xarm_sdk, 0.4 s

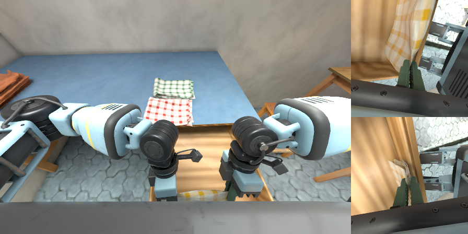R 243 -162 833, -46 6 -88, -89 -4 46, 7. L 234 14 832, -45 -9 -89, -89 -5 46, 4. Base. Head 0 52. Camera 207 0 1251, 62 0 -78, 0 -100 0
right.set_servo_cartesian([242.9, -162.4, 832.7, 152.5, 3.7, -89.7])
right.set_gripper_position(53)
left.set_servo_cartesian([234.3, 13.9, 831.9, 152.6, -3.4, -85.2])
left.set_gripper_position(29)
base.move(0.0, 0.0, 0.0)
head.move(-0.1, 51.7)

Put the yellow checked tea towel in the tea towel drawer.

right.set_servo_cartesian([255.7, -161.7, 789.7, 151.6, 3.7, -89.7])
right.set_gripper_position(46)
left.set_servo_cartesian([246.2, 15.5, 789.1, 152.3, -3.3, -85.2])
left.set_gripper_position(0)
head.move(-0.2, 51.6)
